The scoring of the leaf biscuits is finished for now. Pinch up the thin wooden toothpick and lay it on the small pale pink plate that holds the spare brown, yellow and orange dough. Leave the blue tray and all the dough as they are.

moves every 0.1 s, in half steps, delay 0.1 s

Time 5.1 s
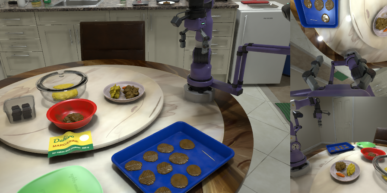C528 R544577473500600500432500574082

hold
R501502494
R504508484500498500500
R505516471500490500500
R508522462497480501500
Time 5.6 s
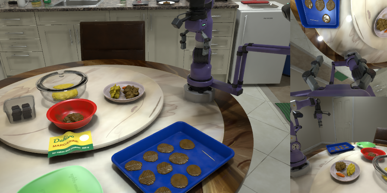C528 R545580469500600500429500570082

R509528451496472500500
R510532445496468500480
R511536443495466502500
R511538443495464502466
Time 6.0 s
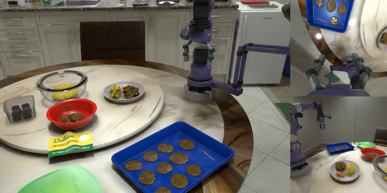C528 R547587457499600497414501551059

R511538443496464503500
R510540445495464502469
R512542445495464502500
R511544447495464502469
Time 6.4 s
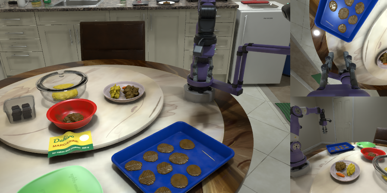C528 R549596444499600494403501526018

R510546449495464502500
R509548451495464502500
R508550453493466501500
R507552454494466499500
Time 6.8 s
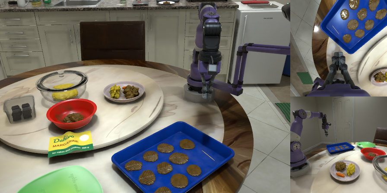C528 R551606435500600491400500503000

R506554456495464497500
R507554459493464496500
R507558463490464497500
R505560467490464497500
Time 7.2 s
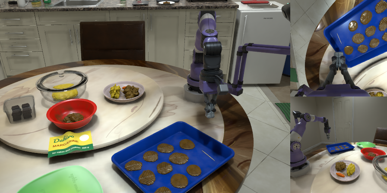C528 R552618426505599487403501476000

R504560470492466498500
R504560475494468499510
R504560482494472499507
R503556486494480499500
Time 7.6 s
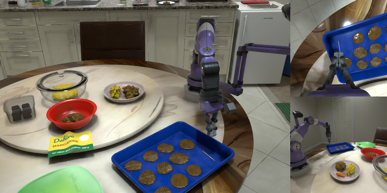C528 R553631421509598485412501453000

R502544492496490500500
R502528496
R501516498
R501508498500500500500
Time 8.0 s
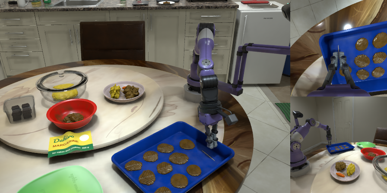C528 R554639419510598483414500449004

R500502500
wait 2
R501508498
R504516497
R506524496
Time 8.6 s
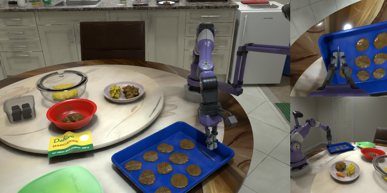C528 R554641419510598483414500449004

R506530496500498500500
R504528496
R503526495
R502520496
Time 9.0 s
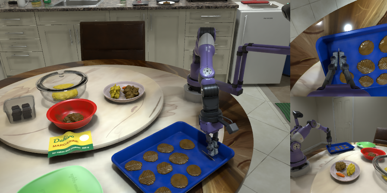C528 R555646418510598483414500449004

R501516498
R501512498
R501510498
R500508500
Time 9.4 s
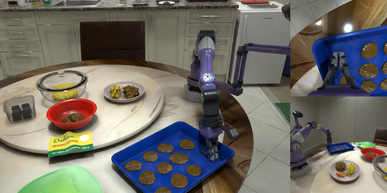C528 R555649418510598483414500449003

R500510500
hold
hold
hold
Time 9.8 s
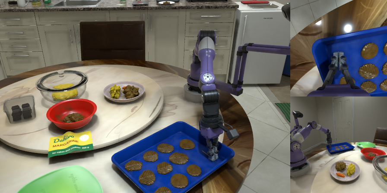C528 R555649418510598483414500449002

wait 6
R499500502
R498488504
R498466504
R498450504
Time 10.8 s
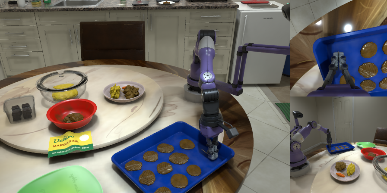C528 R555644418510598483414500449002

R498454504
R498468504
R497484501
hold
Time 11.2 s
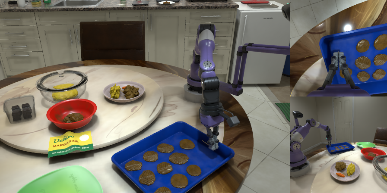C528 R555638419510598483414500449002

hold
hold
R497490505
R490478511
R477464524500504500500
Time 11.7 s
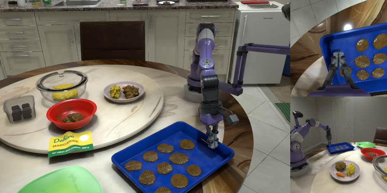C528 R553635421510598483414500449002

R462454539500506500500
R448450555503508499500
R436454564503510499500
R431462571503512499500
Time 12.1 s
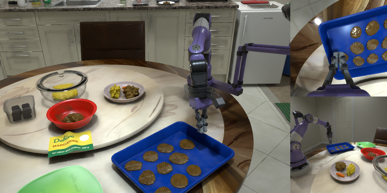C528 R543626431510598483411501454002

R429468574503512499500
R427474575501510498500
R427480575501510498500
R426484577503512499500
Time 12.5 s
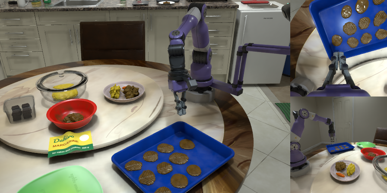C528 R525620449510598482407502463002

R425488579503512499500
R425492579500512500500
R426494577500512500500
R426496577502512501500
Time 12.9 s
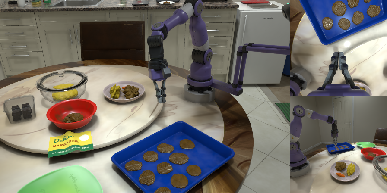C528 R509618466509598480404503471002

R423500578501512503500
R423502578499512502500
R426506577499512502500
R426510577499512502500
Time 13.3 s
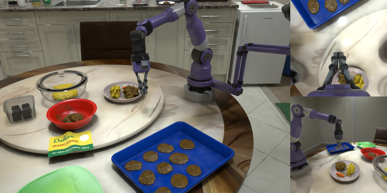C528 R495618481507597479402502479002

R426512577499512502500
R427518575499512502500
R431524571499510502500
R444526559499506502500
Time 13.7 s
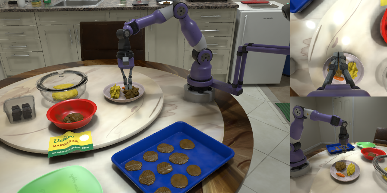C528 R478623499505597476401502487002

R457528546501504503500
R473524527
R485520513501502503500
R493512505
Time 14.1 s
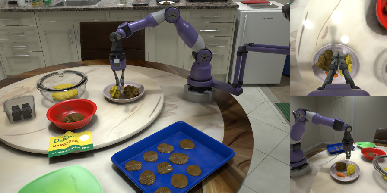C528 R473627504503597476401501489002

hold
hold
hold
R501508498
R502518496
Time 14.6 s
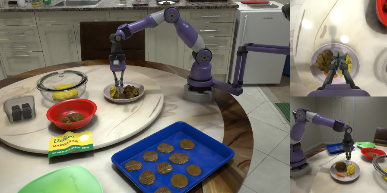C528 R473628504503597477401500489002

R504530497
R503538499
R500538500
R500534500
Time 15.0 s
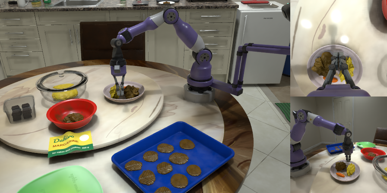C528 R474636504503597477401500489002

R500526500
R500520500
R500514500
R501512498
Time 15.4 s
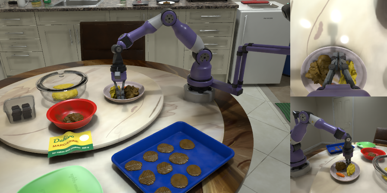C528 R473640504503597476401500489002

R501510498
hold
hold
hold
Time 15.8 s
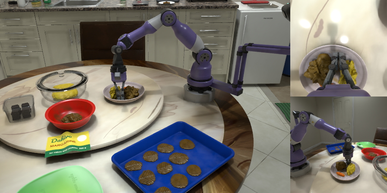C528 R473640503502597476401500489002

R500500500500500500500
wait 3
R500500500500500500503
hold
R500498500
R502496501
R502484501
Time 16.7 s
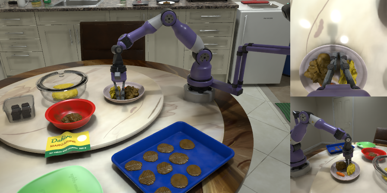C528 R473639504502597476401500489008

R502462501
R501438503503500499500
R500418504506500501500
R499410506510500503540
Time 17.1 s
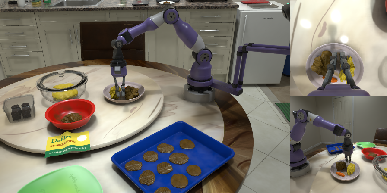C528 R474629504502597478401500489008

R498414508513500504540
R498428508512500504540
R499450506508500502540
R500472504506500501540
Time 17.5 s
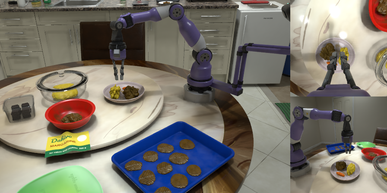C528 R473612506499599486401497489018

R501490503503500499540
R499498502500500500535
hold
hold
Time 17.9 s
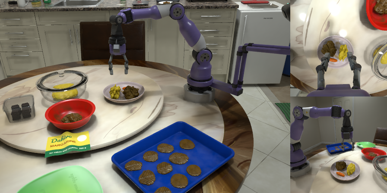C528 R473609506499599488401497489056

hold
hold
hold
hold
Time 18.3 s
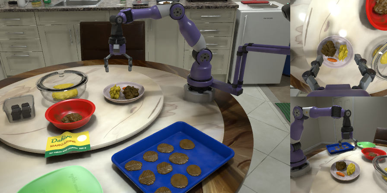C528 R473609506499599487401497489082

hold
hold
hold
hold
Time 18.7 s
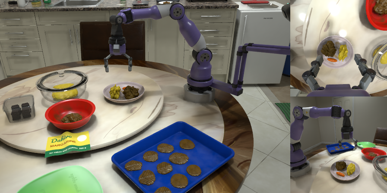C528 R473609506499599487401497489082

hold
hold
hold
hold
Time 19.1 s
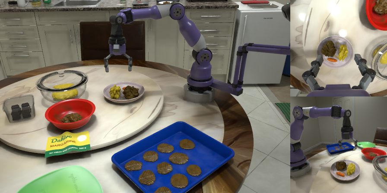C528 R473609506499599487401497489082

done
